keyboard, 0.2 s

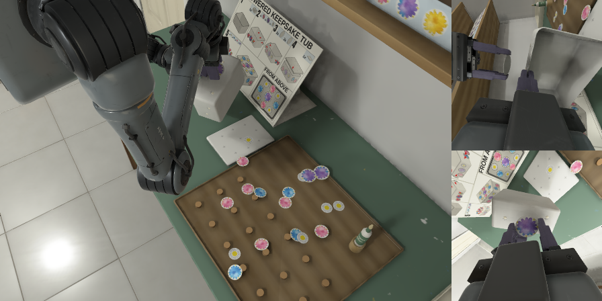R -37 651 767, 9 96 26, -11 27 -96, 47. L -70 702 804, 88 5 -48, 10 96 27, 2. Base. Camera 923, -1 81 59, 100 1 0

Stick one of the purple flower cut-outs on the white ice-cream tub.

R> w1 e1 x3 L> x1
